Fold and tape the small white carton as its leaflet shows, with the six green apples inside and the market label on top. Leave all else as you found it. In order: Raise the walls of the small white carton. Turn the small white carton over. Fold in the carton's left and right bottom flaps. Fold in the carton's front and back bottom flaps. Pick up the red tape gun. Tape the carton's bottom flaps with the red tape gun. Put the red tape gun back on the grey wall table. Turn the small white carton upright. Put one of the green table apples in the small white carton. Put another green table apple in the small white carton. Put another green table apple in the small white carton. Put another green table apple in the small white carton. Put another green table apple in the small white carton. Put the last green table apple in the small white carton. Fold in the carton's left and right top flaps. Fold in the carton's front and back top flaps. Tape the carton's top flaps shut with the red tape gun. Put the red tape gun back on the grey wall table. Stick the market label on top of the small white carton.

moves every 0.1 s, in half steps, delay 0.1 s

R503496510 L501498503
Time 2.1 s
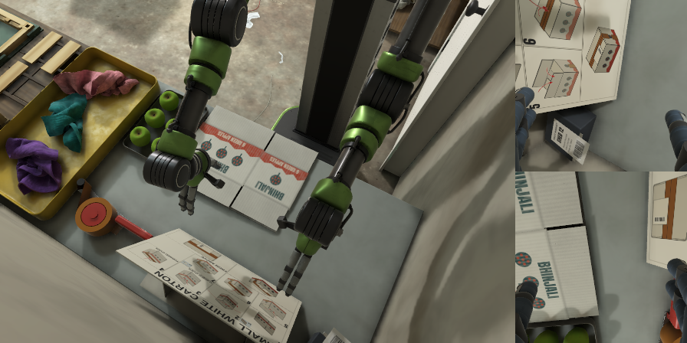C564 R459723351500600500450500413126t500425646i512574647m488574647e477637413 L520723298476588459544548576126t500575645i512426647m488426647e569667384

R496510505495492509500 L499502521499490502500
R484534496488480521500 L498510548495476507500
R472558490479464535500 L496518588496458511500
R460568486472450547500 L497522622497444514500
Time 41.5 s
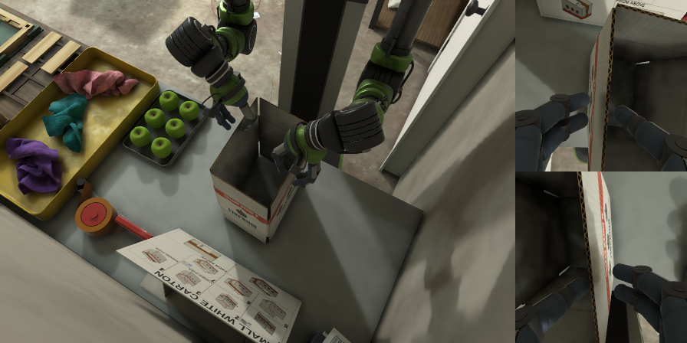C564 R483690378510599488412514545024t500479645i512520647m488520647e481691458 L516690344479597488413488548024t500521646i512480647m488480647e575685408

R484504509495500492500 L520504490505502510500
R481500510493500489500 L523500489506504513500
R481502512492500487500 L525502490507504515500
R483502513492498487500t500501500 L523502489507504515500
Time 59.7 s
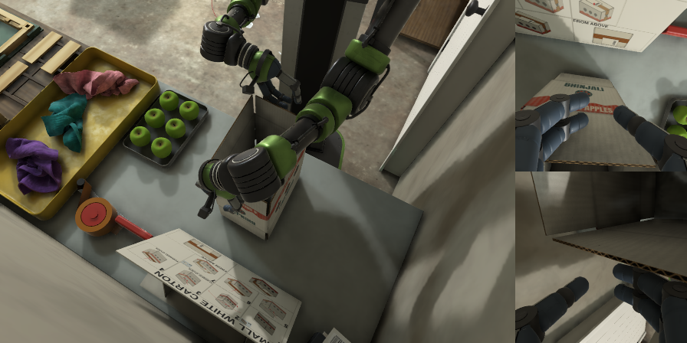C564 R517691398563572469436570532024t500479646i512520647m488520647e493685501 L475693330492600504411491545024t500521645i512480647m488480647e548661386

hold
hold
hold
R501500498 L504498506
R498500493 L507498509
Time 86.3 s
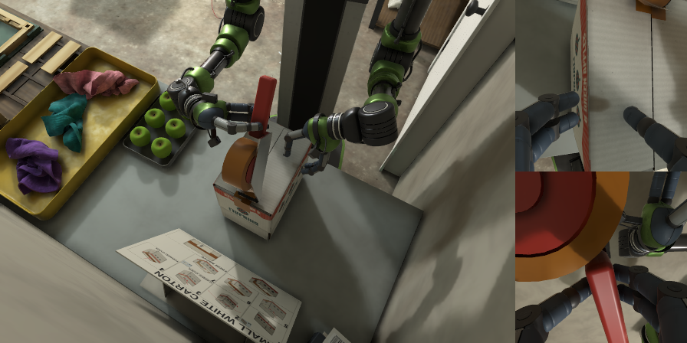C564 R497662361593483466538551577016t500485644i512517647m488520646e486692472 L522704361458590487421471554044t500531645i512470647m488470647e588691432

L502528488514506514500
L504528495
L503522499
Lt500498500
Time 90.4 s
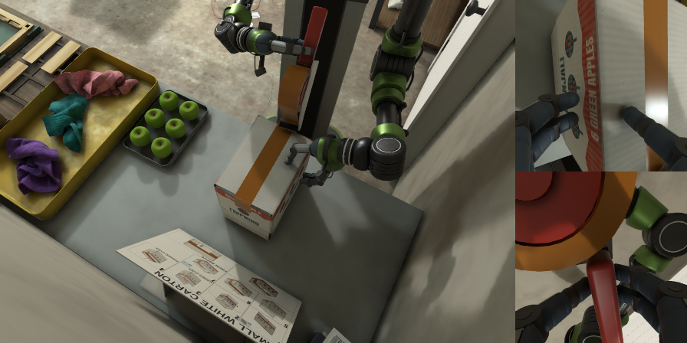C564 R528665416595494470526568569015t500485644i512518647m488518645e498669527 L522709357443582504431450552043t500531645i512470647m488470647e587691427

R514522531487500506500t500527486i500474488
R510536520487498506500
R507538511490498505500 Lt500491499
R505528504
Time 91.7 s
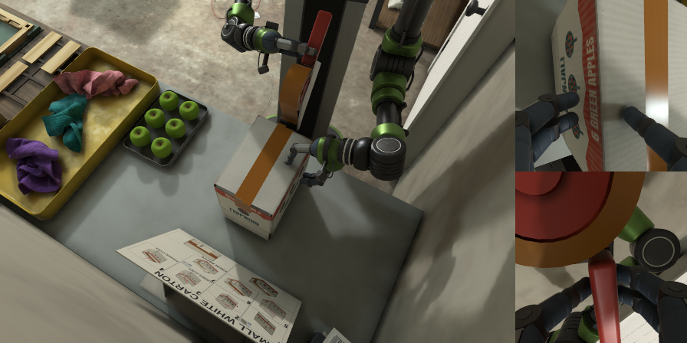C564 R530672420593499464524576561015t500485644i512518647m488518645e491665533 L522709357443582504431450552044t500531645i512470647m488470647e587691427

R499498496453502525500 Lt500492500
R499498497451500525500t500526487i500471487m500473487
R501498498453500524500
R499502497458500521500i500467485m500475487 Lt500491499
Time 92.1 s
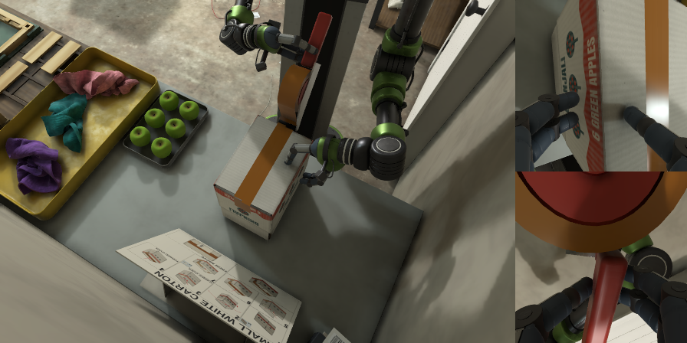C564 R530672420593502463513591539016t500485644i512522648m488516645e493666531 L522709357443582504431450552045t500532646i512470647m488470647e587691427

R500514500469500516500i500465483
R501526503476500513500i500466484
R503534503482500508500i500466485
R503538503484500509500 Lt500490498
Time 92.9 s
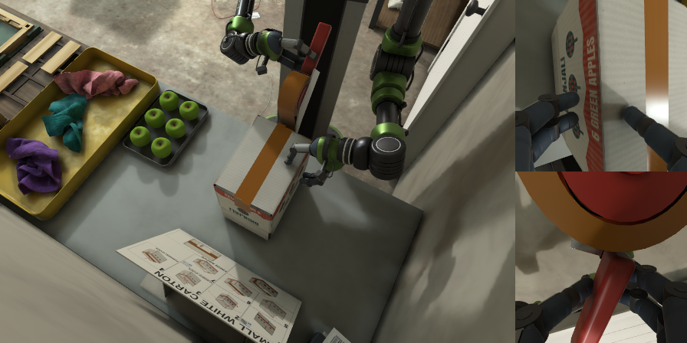C564 R532682423592504462504598521018t500485644i512525648m488516645e494669528 L522709357443582504431450552044t500531645i512470647m488470647e587691427

R503522499i500463483m500476488
R499508496489500507500
hold
hold
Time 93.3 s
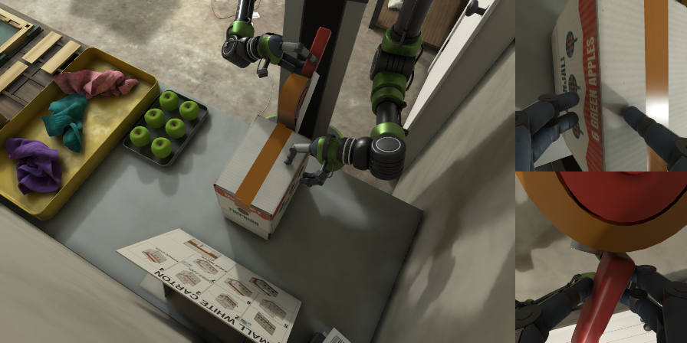C564 R532686424592504462503598518018t500485644i512525648m488516645e493669528 L522709357443582504431450552044t500531645i512470647m488470647e587691427

R501486498508498501500i500464484
R504470501523496495500
R502450501533494491500i500461481
R496438492536494488500 L502512501
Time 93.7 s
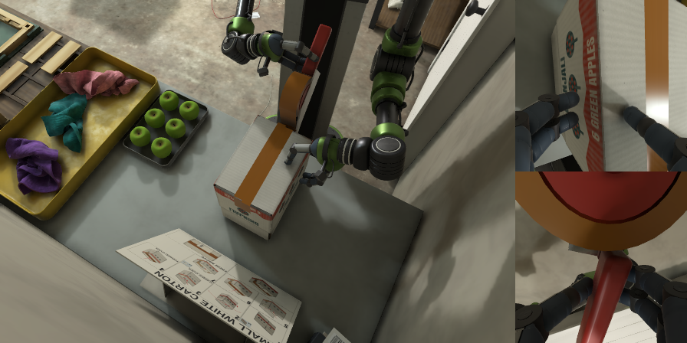C564 R533683425593506464505596529017t500485644i512523648m488516645e493668529 L522709357443582504431450552044t500531645i512470647m488470647e587691427

R487424476534496487500 L510492497
R482416462530498487500 L518470492
R477408451528500487500 L527452484499500496500t500492499
R475408451526500486500 L532448477503500499500t500502500
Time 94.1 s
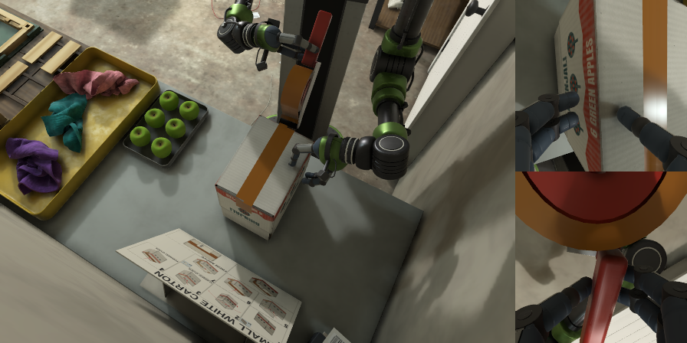C564 R530669420595505468512586549017t500485644i512522647m488515645e496667530 L524707356445583504430451552036t500523644i512470647m488470647e587691426

R473414452518498485500 L537478467510498502500t500507501
R469424451507496486500 L540518455521496506500t500508501
R454446439488492487500 L537568452536496511500
R435468426470488489500 L528598453545498516500
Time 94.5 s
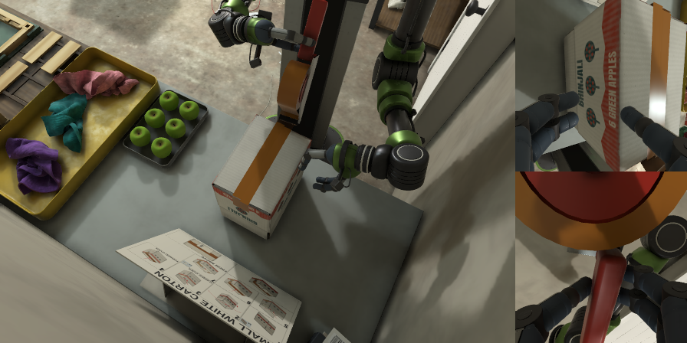C564 R525655411595500470518579558017t500484645i512521647m488515645e500673522 L530705349443581510430445547042t500529645i512470647m488470647e587689419

R421490418462486495500 L516606467541500515500
R413502418462490499500 L505592481532500512500
R409512421469494504500 L500558494
R407516426475498506500 L497526503
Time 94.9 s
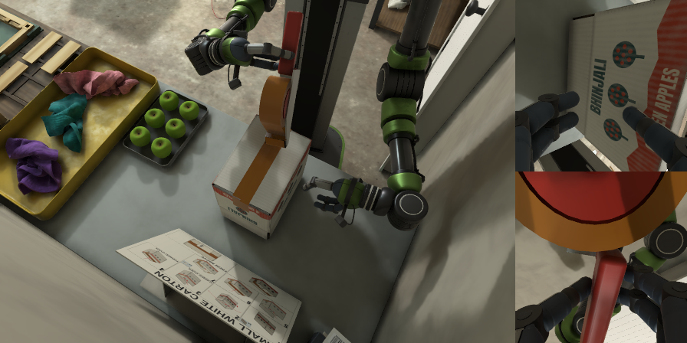C564 R511653396597491478517589542017t500484645i512521647m488515645e497686497 L533722344436571529436430531043t500531645i512470647m488470647e588686409

R408520431482500508500
R410524431488502509500i500465482m500478489 L500500506
R410528431494504511500 L501498503500500500500
R408532431498506510500
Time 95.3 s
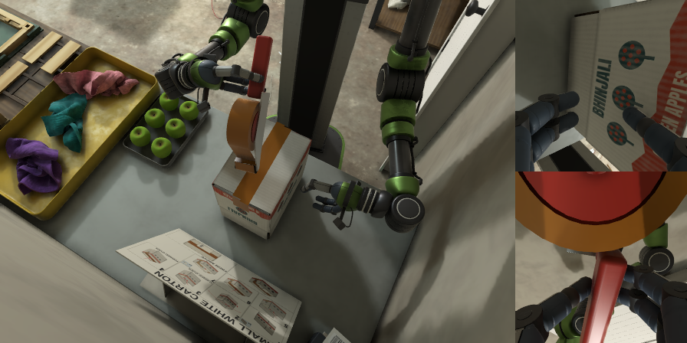C564 R494657383598493479513593534017t500484645i512521647m488515645e489691475 L533723344436571530436429530043t500531645i512470647m488470647e588686408

R407534433505508510500
R409536435509508510500
R409540440514508509500
R410542442516510508500
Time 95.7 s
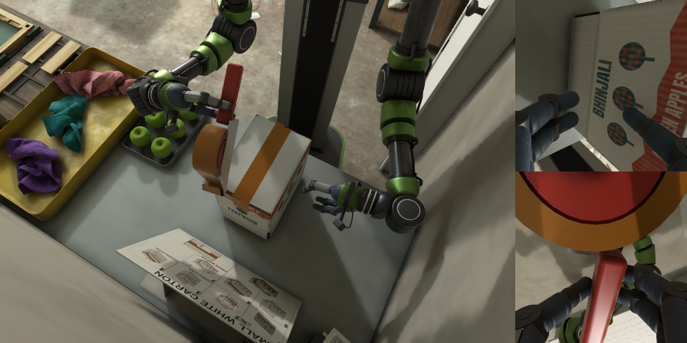C564 R477664371597500475510592537017t500484645i512521647m488515645e479691461 L533724344436571530436429530043t500531645i512470647m488470647e588686408

R410544444521510507500
R410548444525512507500 L501500503
R411552447530512505500
R411556451535514504500
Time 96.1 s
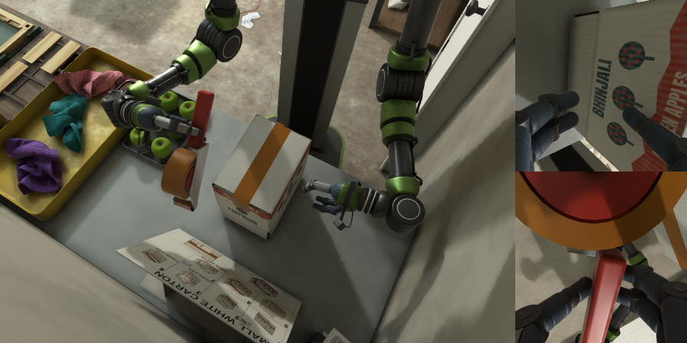C564 R461673360595507470510586550017t500484645i512521647m488515645e469689451 L533724344436571530436429530043t500531645i512470647m488470647e588686408

R412560456538514501500
R414564461542514500500
R415568463545516499500
R417570466547516500500i500465482m500479491
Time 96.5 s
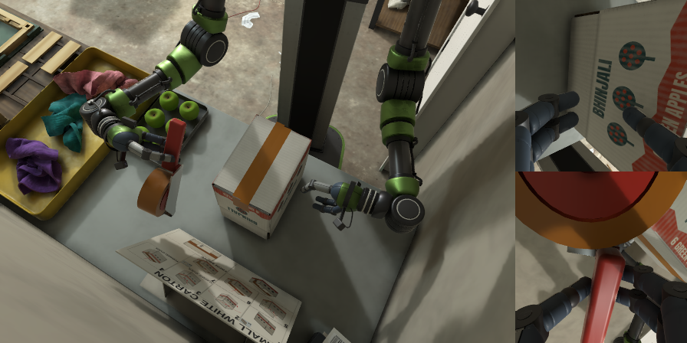C564 R445685352593515465515571569017t500484645i512521647m488515644e459685444 L533724344436571530436429530043t500531645i512470647m488470647e588686408

R417574470549518499500
R418576475552518497500
R419578482554520498500
R422578487552520502500
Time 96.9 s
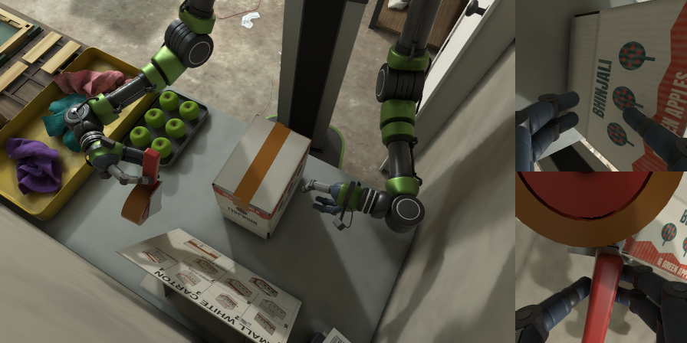C564 R429699346589524462525546585016t500484645i512520647m488515644e450681439 L532724344436571530436429530043t500531645i512470647m488470647e588686408

R425578494547520512500
R434576500541516523500
R443570505534510536500
R451564506529506544500
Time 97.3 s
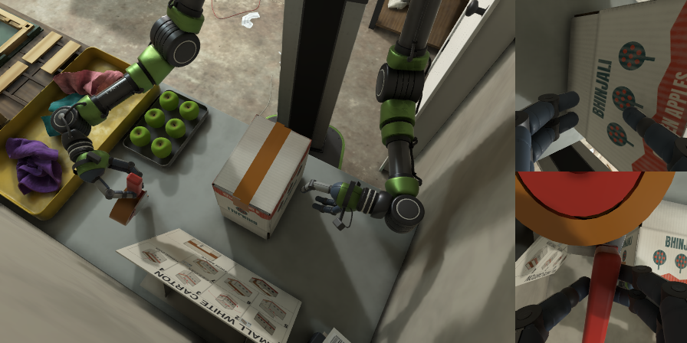C564 R416714345583541461532522592016t500483645i512520647m488514644e442676435 L532724344436571530436429530043t500531645i512470647m488470647e588686408

R461564503525504547500t500528486m500481492
R467568499525502549500
R473572492525502547500
R475576487524502547500t500530485i500468483m500483493
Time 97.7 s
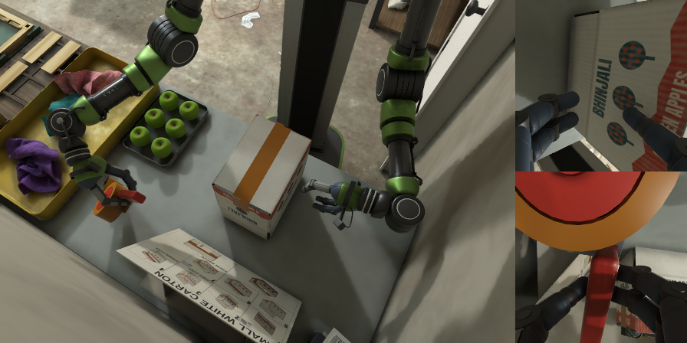C564 R409725345569565468530515594016t500482646i512518646m488513644e441674433 L533724344436571530436429530043t500531645i512470647m488470647e588686408

R481582482524500547500
R483586481522500546500
R488588479522500546500
R489588477522500546500
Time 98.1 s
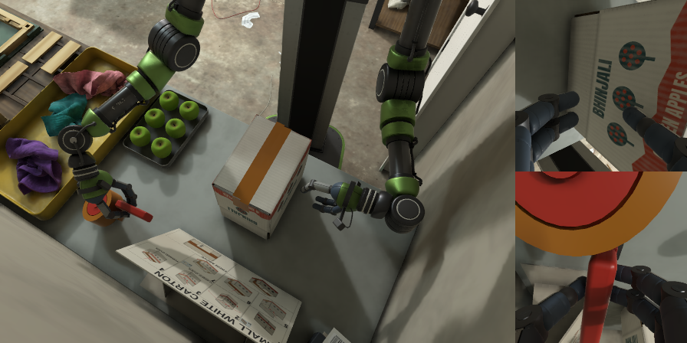C564 R403743342545588481527507596016t500481646i512517645m488512644e443673429 L532724344436571530436429530043t500531645i512470647m488470647e588686408

R491580478519500541500
R493568483518500534500t500525489i500477490m500488495
R497542490512500521500t500509497i500492498m500496499
Rt500499500i500501500m500500499
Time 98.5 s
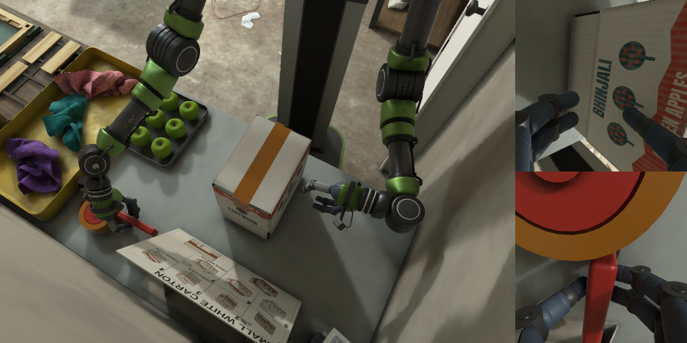C564 R401756338524597493526501597016t500481646i512517645m488512644e444669421 L533724344436571530436429530043t500531645i512470647m488470647e588686408

R502502501t500497500i500502500m500501499
Rt500497500i500502500m500502499
Rt500496500i500503500m500503500
Rt500488499i500512500m500514501
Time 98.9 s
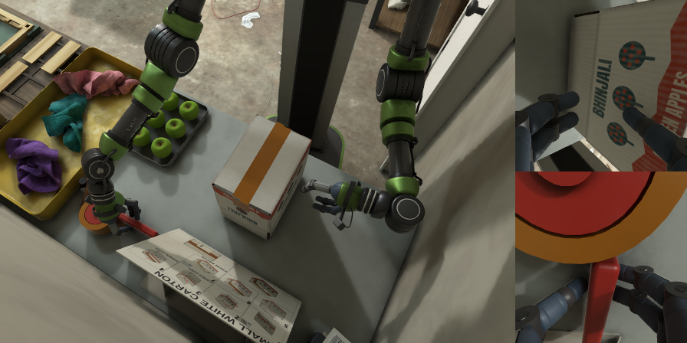C564 R401759338520598495526500597022t500478647i512520646m488515644e444667419 L533724344436571530436429530043t500531645i512470647m488470647e588686408

Rt500488499i500513501m500516502
Ri500509500
Ri500504501m500507501
Rt500499500
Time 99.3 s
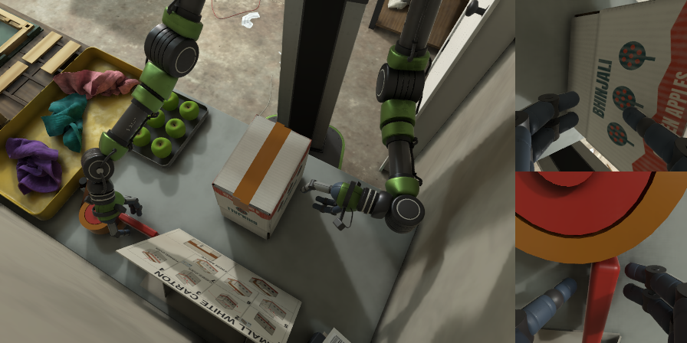C564 R401759338520598495526500597048t500466646i512532646m488530646e444667419 L533724344436571530436429530043t500531645i512470647m488470647e588686408

Rm500502500
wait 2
R504498501 L503498503 B501500499
R508498501500498500500 L506498506500498500500 B502502497
R513498498500496500500 L512498513500496500500 B505503493
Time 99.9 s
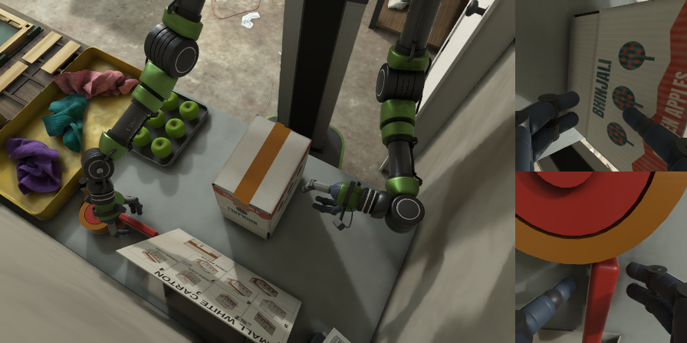C564 R401759338520598495526500597050t500465646i512533647m488533646e444667418 L532724344436571530436429530043t500531645i512470647m488470647e588686408

R518498498500494500500 L517500519500494500500 B508505489
R523498495500494500500 L522500523500494500500 B510506486
R527498495500494500500 L524500528500494500500 B511507485
R530498494500492500500 L527498531500494500500 B512507484
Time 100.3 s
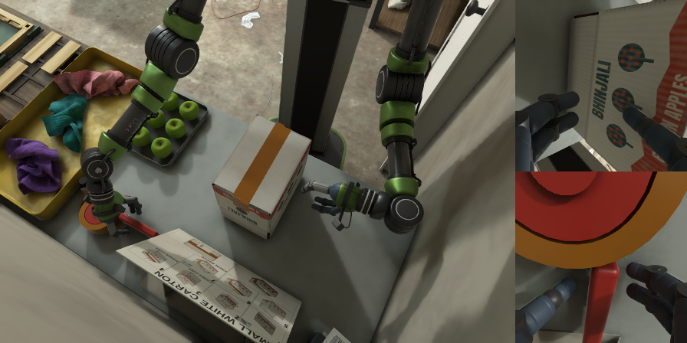C564 R400759338520598495526500597050t500465646i512533647m488533646e444668418 L532724343436571530436429530043t500531645i512470647m488470647e588688407

R529498496500492500500 L526498533500492500500 B512508484
R527496497500492500500 L525498532500492500500 B511507484
R526496499500494500500 L522500527500492500500 B509506486
R522496499500494500500 L519498524 B508505489
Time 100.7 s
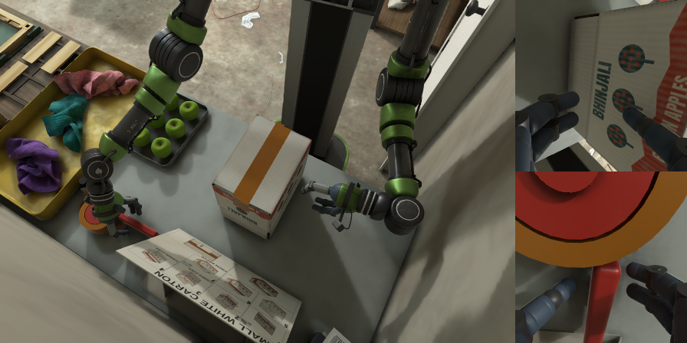C564 R400759338520598495526499597050t500465646i512533647m488533646e446669417 L532724343436571530436430530043t500531645i512470647m488470647e589690407

R517498500 L514498520500496500500 B506504492
L510498512 B503502495
hold
hold
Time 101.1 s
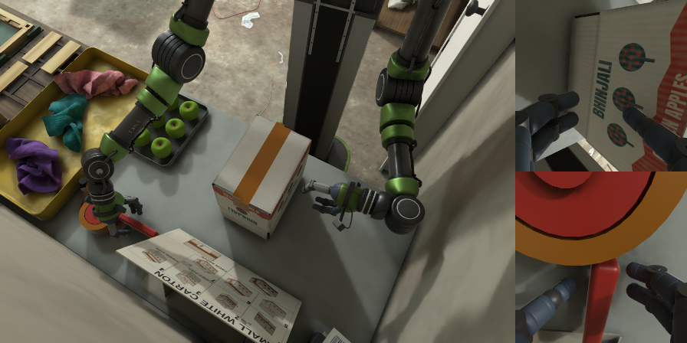C564 R401759338520598495526499597050t500465646i512533647m488533646e447671417 L532724344436571530436430530043t500531645i512470647m488470647e589691408

hold
hold
hold
R503474499
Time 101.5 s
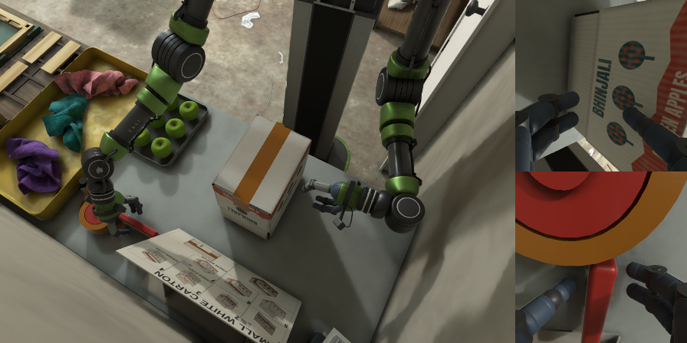C564 R401759338520598495526499597050t500465646i512533647m488533646e447671417 L533723344436571530436430530043t500531645i512470647m488470647e589691408

R504448499
R508430503498502499500
R514428509500504494500
R532442524506514477500
